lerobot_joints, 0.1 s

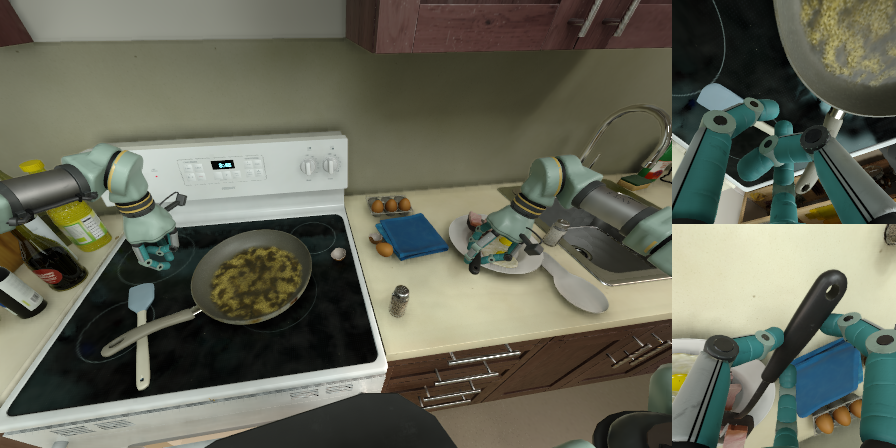R joints 59 75 -56 84 -115 106 111, 442 -494 163, 4 30 -95, 74 63 23, 44, tips 0 -8 145, 33 24 147, -32 24 148. L joints 99 30 -110 68 -105 94 -91, 615 243 189, 0 0 -100, -13 -99 0, 21, tips 0 -28 102, 12 -7 147, -12 -7 147. Torso joints 466. Base. Head -15 40. Camera 109 -25 651, 74 -20 -65, -27 -96 0
{"right_j1.pos": 58.6, "right_j2.pos": 75.3, "right_j3.pos": -56.4, "right_j4.pos": 84.0, "right_j5.pos": -114.8, "right_j6.pos": 106.4, "right_j7.pos": 110.6, "right_grip.pos": 31, "right_thumb_x.pos": 0.0, "right_thumb_y.pos": -8.2, "right_thumb_z.pos": 145.3, "right_index_x.pos": 33.0, "right_index_y.pos": 24.4, "right_index_z.pos": 146.8, "right_middle_x.pos": -32.5, "right_middle_y.pos": 23.9, "right_middle_z.pos": 147.6, "left_j1.pos": 99.3, "left_j2.pos": 30.3, "left_j3.pos": -110.2, "left_j4.pos": 67.7, "left_j5.pos": -104.8, "left_j6.pos": 94.0, "left_j7.pos": -90.8, "left_grip.pos": 15, "left_thumb_x.pos": 0.0, "left_thumb_y.pos": -28.5, "left_thumb_z.pos": 102.5, "left_index_x.pos": 11.9, "left_index_y.pos": -7.1, "left_index_z.pos": 146.9, "left_middle_x.pos": -11.6, "left_middle_y.pos": -7.1, "left_middle_z.pos": 146.7, "t1.pos": 466.2, "forward.pos": 0.0, "left.pos": 0.0, "turn_left.pos": 0.0, "pan.pos": -15.5, "tilt.pos": 40.0}

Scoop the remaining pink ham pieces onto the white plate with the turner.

{"right_j1.pos": 52.6, "right_j2.pos": 76.3, "right_j3.pos": -51.4, "right_j4.pos": 72.2, "right_j5.pos": -97.1, "right_j6.pos": 102.2, "right_j7.pos": 101.8, "right_grip.pos": 20, "right_thumb_x.pos": 0.0, "right_thumb_y.pos": 14.5, "right_thumb_z.pos": 130.9, "right_index_x.pos": 32.1, "right_index_y.pos": 7.8, "right_index_z.pos": 144.9, "right_middle_x.pos": -30.3, "right_middle_y.pos": 6.5, "right_middle_z.pos": 145.1, "left_j1.pos": 99.2, "left_j2.pos": 30.3, "left_j3.pos": -110.2, "left_j4.pos": 67.7, "left_j5.pos": -104.8, "left_j6.pos": 94.0, "left_j7.pos": -90.9, "left_grip.pos": 15, "left_thumb_x.pos": 0.0, "left_thumb_y.pos": -27.5, "left_thumb_z.pos": 100.5, "left_index_x.pos": 11.8, "left_index_y.pos": -6.9, "left_index_z.pos": 146.9, "left_middle_x.pos": -11.7, "left_middle_y.pos": -7.1, "left_middle_z.pos": 146.7, "t1.pos": 466.2, "forward.pos": 0.0, "left.pos": -0.1, "turn_left.pos": 0.0, "pan.pos": -15.5, "tilt.pos": 39.9}
